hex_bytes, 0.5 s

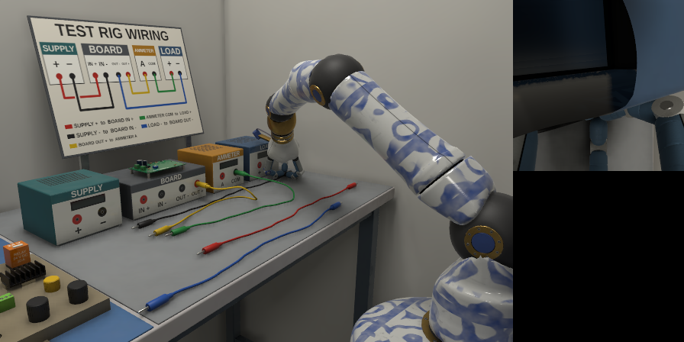R 82 316 1208, 9 83 55, 92 -28 27, 7, tips 0 -11 132, 9 3 130, -12 7 134. Base. Camera 323, 0 25 97, 100 0 0

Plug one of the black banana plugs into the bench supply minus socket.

800802807800800800FFF80082B7E07CE7E97DE83A7EA7D2800800800
